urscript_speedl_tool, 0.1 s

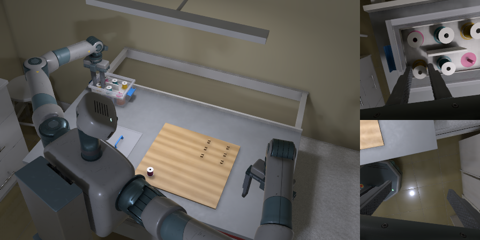R 321 1068 728, 0 100 0, 77 0 -64, 128. L -382 1344 1660, 0 100 0, 94 0 -34, 36. Base. Camera 1431, 3 69 72, 100 -4 0

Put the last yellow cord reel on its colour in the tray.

speedl(in_tool([0.000, 0.000, 0.000, 0.00, 0.00, 0.00]), a=5) # right
rq_move(0) # right
speedl(in_tool([0.010, -0.001, -0.035, 0.00, 0.00, 0.00]), a=5) # left
rq_move(169) # left
set_base([0.000, 0.000, 0.00])
